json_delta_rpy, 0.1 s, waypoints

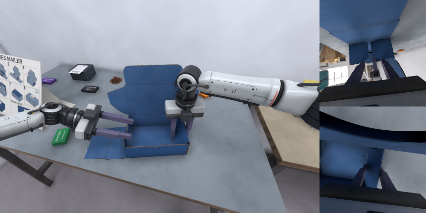R 492 -84 836, 0 1 -100, 6 -100 -1, 46. L 481 118 883, 4 -93 -36, 100 4 2, 60. Base. Head 0 42. Camera 151 0 1292, 74 0 -67, 0 -100 0

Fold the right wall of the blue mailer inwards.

{"right": {"position": {"x": 1.7, "y": -7.5, "z": 0.8}, "rotation": {"roll": 0.1, "pitch": 0.1, "yaw": 0.1}, "grip": 0.00}, "left": {"position": {"x": -0.9, "y": 2.3, "z": -15.7}, "rotation": {"roll": 1.0, "pitch": 1.4, "yaw": 0.3}, "grip": 0.48}, "head": {"pan": -0.6, "tilt": -0.1}}
